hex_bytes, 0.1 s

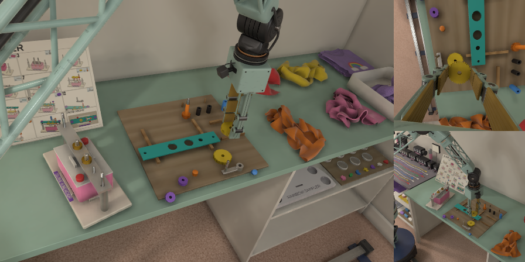R 204 636 768, 2 100 2, -22 -1 97, 57. Base. Camera 780, 10 66 75, 99 -14 0

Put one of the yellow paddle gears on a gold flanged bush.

9427CC78F8027FC8F5BAB800800800
